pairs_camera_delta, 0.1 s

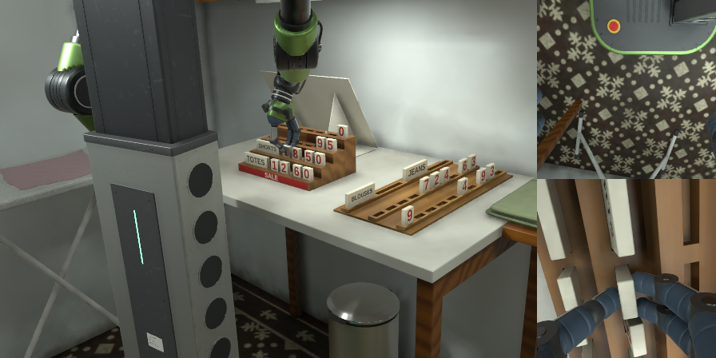R 55 -99 1655, 17 86 49, 73 -44 52, 6, tips 0 -11 144, 12 11 147, -12 12 146. L -252 185 1433, 9 94 34, -66 31 -68, 126, tips 0 75 145, 12 -74 147, -12 -74 147. Base. Camera 1398, -7 -94 -33

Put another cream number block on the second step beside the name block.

R: position x=+0 y=+0 z=+0 rotation rx=-0.1 ry=+0.0 rz=+0.0 grip=-1 thumb thumb_x=+0 thumb_y=-1 thumb_z=+0 index index_x=+0 index_y=+1 index_z=+0 middle middle_x=+0 middle_y=+1 middle_z=+0 | L: position x=+0 y=+0 z=+0 rotation rx=+0.1 ry=+0.0 rz=+0.0 | base forward=+0 left=+0 turn_left=+0.0
